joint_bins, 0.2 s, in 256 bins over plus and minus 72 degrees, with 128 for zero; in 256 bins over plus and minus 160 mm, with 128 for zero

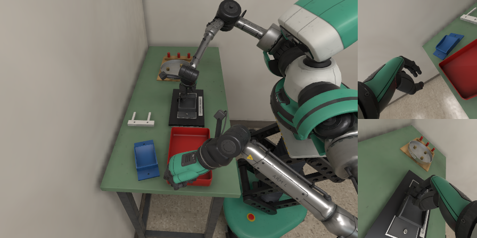R joints 124 25 -121 101 93 -100 157, 489 -154 67, 4 1 -100, 2 -100 -1, 4, tips 15 36 125, 24 54 125, 6 55 125, -10 40 66, -21 39 59. L joints 50 89 -24 125 77 -74 37, 464 332 169, 0 1 -100, -100 1 0, 21, tips 15 -29 124, 24 -65 125, 6 -64 125, -10 -40 66, -22 -39 60. Torso joints 210. Base. Camera 448 622 695, 6 -70 -71, -100 -7 -2

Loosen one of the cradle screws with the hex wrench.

128 128 128 128 128 128 128 0 128 130 128 128 128 128 128 127 128 128 128 127 127 128 127 128 128 128 128 128 128 128 55 128 128 128 128 128 128 128 128 128 128 128 128 128 128 128 128 128 128 128
